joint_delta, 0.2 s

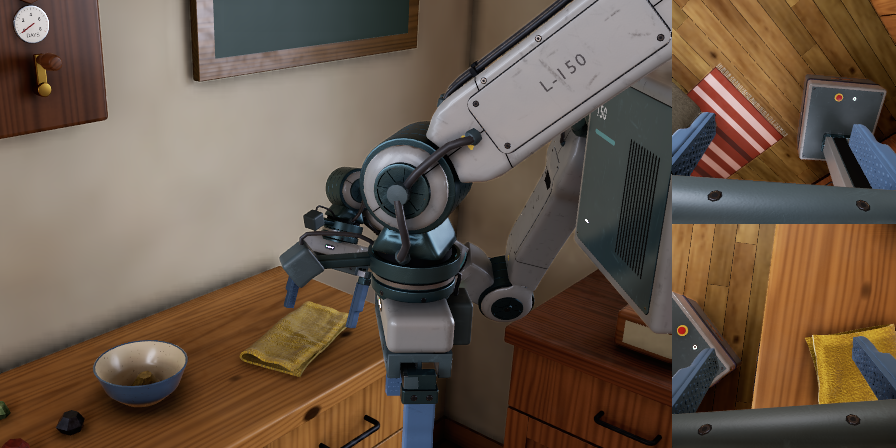R joints 12 21 120 -137 109 -37, 507 -264 131, 25 32 -91, 84 -54 4, 110. L joints -18 144 122 131 -48 25, 451 379 351, 0 0 -100, 0 -100 0, 110. Torso joints 821. Camera 533 936 730, -4 -94 -35, -100 4 1

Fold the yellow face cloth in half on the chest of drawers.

done
